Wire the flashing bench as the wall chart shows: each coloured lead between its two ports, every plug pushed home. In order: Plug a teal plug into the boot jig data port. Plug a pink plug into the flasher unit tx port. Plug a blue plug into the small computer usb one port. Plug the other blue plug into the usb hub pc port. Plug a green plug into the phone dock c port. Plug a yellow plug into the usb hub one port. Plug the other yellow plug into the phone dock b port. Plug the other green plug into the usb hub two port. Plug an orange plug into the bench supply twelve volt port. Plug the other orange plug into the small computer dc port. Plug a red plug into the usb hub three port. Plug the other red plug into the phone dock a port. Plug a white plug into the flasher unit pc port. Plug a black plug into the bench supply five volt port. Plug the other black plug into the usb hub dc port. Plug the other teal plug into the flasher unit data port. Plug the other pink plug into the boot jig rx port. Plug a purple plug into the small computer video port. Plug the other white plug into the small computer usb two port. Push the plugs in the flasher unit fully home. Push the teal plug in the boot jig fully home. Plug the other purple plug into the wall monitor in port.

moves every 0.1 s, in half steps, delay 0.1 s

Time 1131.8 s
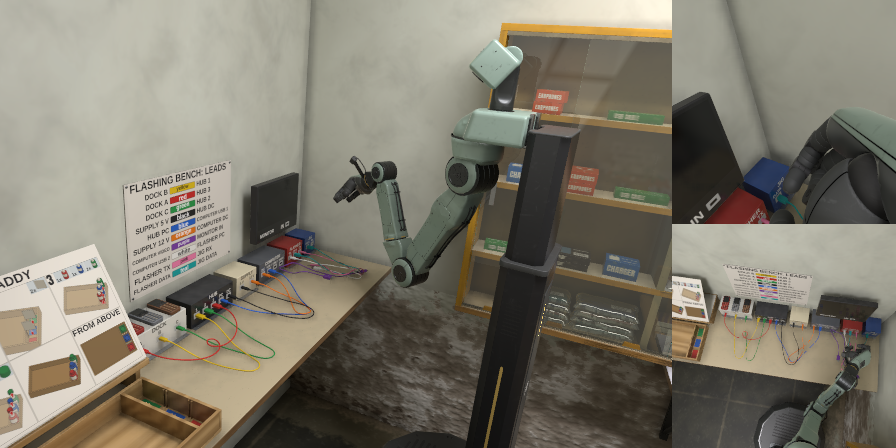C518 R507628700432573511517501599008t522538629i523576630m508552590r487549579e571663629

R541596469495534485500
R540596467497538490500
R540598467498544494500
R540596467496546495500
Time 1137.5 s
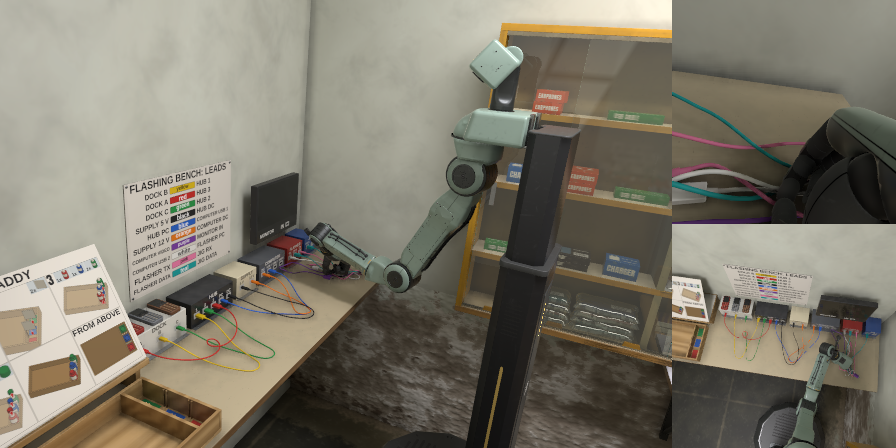C518 R509704707483596524583501556000t523548630i525563632m508553589r487548580e563663621

R500504500m500500496r500500496
R501496498m500500496r500500497
R503486495m500500496r500500497
R509478483m500500496r500501497
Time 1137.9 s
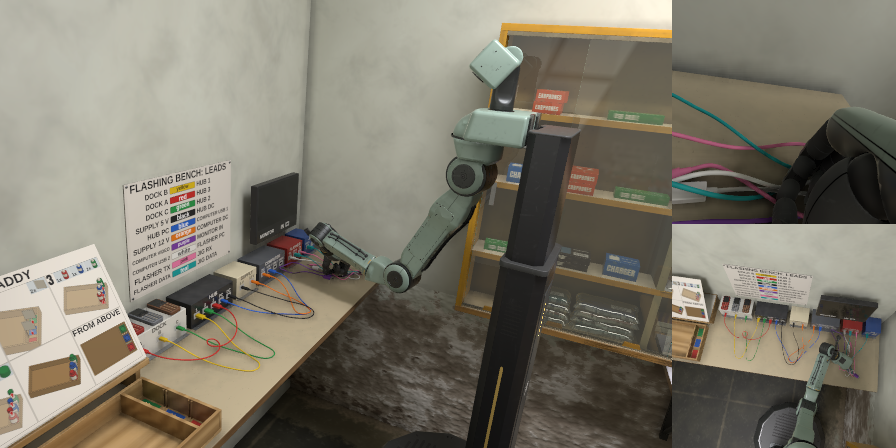C518 R509704707483596524583500556000t522549629i525561630m508553584r487549574e563663621

R515478475m500500496r500501497
R509486483m500500496r500501497
Rm500500497r500501497
Rm500501497r500501497
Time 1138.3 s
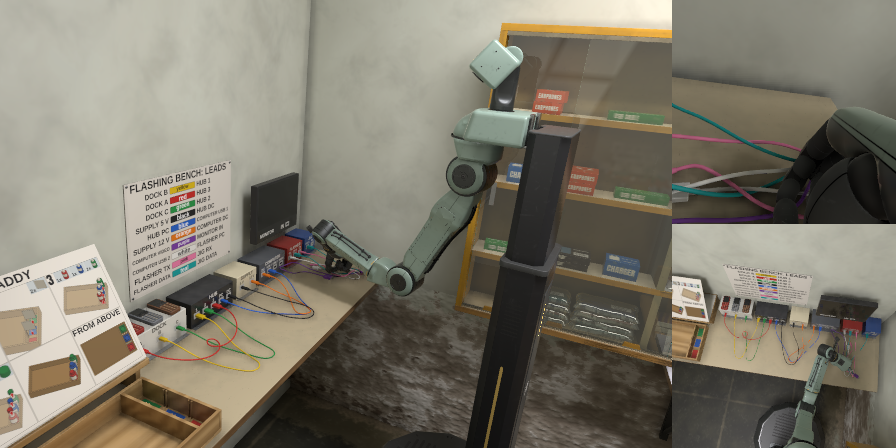C518 R511700703483596524582500557000t522548629i525562631m508553579r486550571e565664619

Rr500501498
Rt501503499i501499499m500501500r500501499
Rt500501499i500500499m500499504r500500503
Ri500500499m500501504r500499504
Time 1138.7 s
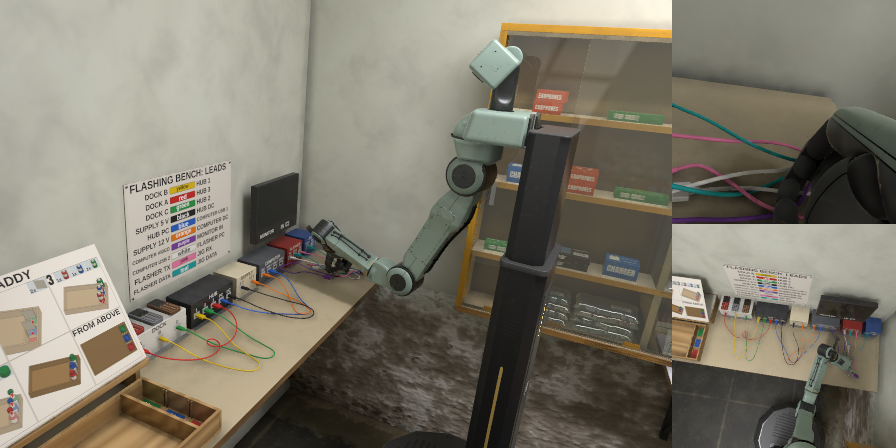C518 R511700703483596524582500557000t522548629i525562631m508554576r486551568e565664619

Rt500498499i499503500m500499506r500498506
Rt500493499i499508500m500499506r500498507
Rt500491500i499510500m500501505r500499507
Rm500501504r500500505
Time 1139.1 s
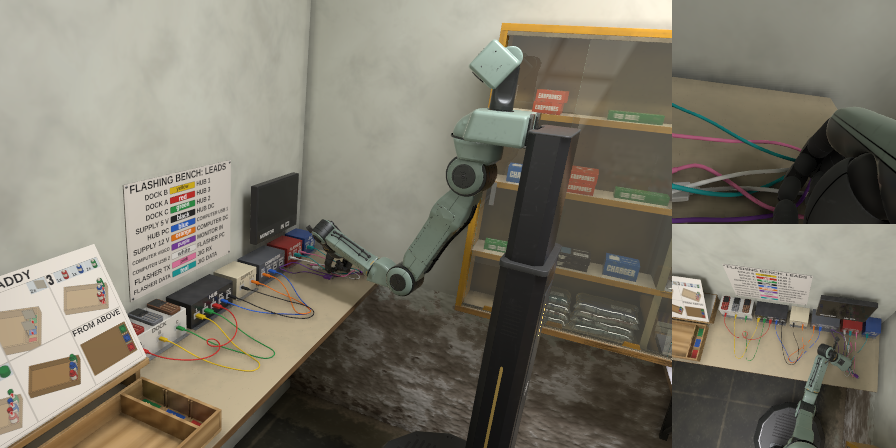C518 R511700703483596524582500557000t522546628i525566631m508553583r487549574e565664619

Rr500500503
Rt501499500i500501500m500500502
Rm500500502
R502502499500496500500t501501500i500499500m500499503
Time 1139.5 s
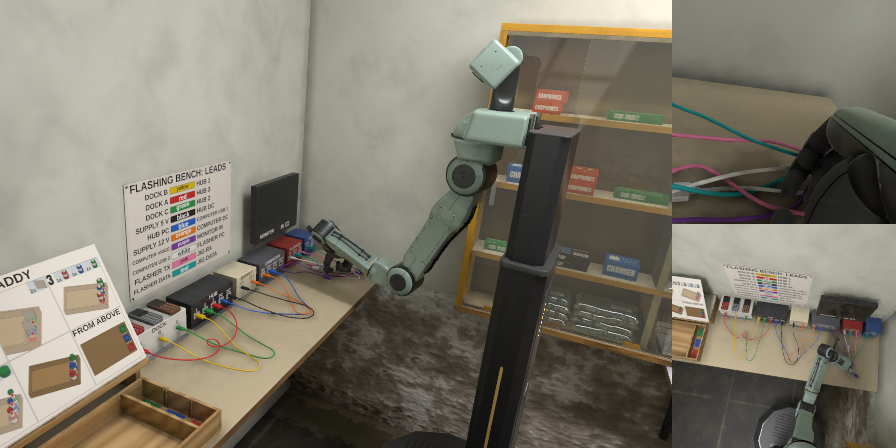C518 R511700703483596524582500557006t522539629i524574631m508554587r487548580e565664619

R509504495503486503500t500501500
R512506492506478505500
R511508495506478505500
R506510498505484503500
